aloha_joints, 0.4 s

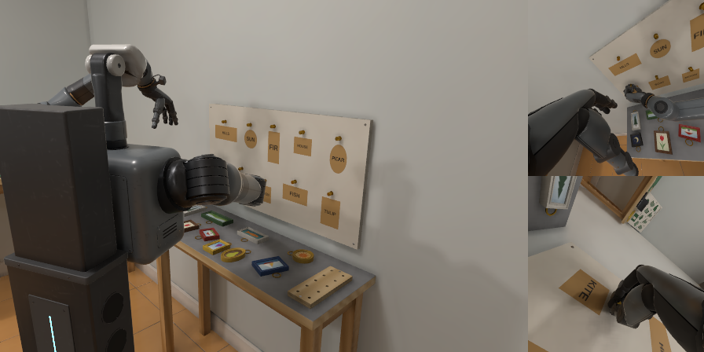R joints 68 17 -72 60 -31 -39 18, 786 85 237, 94 -34 -1, 34 94 1, 0, tips 15 42 121, 24 47 121, 6 61 124, -14 43 56. L joints 86 77 -39 103 -96 99 -135, 499 169 436, 0 0 -100, -100 0 0, 96, tips 17 13 122, 29 -106 123, 6 -107 125, -18 -107 121. Torso joints 536. Base. Camera -608 -585 596, 92 30 -26, 32 -95 2
[1.498, 1.341, -0.681, 1.796, -1.668, 1.723, -2.363, 1.00, 0.017, 0.013, 0.122, 0.029, -0.106, 0.123, 0.006, -0.107, 0.125, -0.018, -0.107, 0.121, 1.189, 0.305, -1.263, 1.043, -0.545, -0.675, 0.318, 0.00, 0.015, 0.042, 0.121, 0.024, 0.047, 0.121, 0.006, 0.061, 0.124, -0.014, 0.043, 0.056, 0.536, 0.000, 0.000, 0.000]

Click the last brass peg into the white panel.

[1.496, 1.346, -0.679, 1.798, -1.665, 1.721, -2.365, 1.00, 0.017, 0.013, 0.122, 0.029, -0.106, 0.123, 0.006, -0.107, 0.125, -0.018, -0.107, 0.121, 1.189, 0.302, -1.258, 1.061, -0.530, -0.692, 0.294, 0.00, 0.016, 0.039, 0.121, 0.024, 0.050, 0.121, 0.006, 0.061, 0.124, -0.013, 0.043, 0.056, 0.536, 0.001, 0.000, -0.005]
